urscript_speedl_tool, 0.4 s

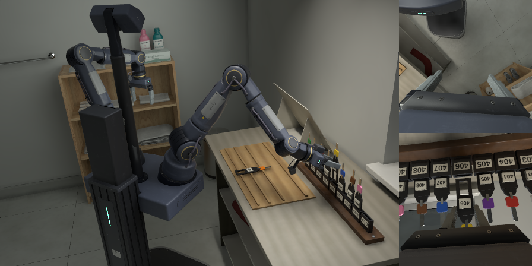R 459 789 1321, 86 49 17, -20 0 98, 39. L -346 683 1899, 0 100 0, -84 0 54, 110. Base. Camera 955, -3 43 90, 100 8 0

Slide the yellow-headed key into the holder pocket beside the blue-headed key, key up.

speedl(in_tool([0.032, -0.001, 0.017, -0.01, 0.02, 0.01]), a=5) # right
rq_move(187) # right
speedl(in_tool([0.000, 0.000, 0.000, 0.00, 0.00, 0.00]), a=5) # left
rq_move(0) # left
set_base([0.000, 0.000, 0.000])
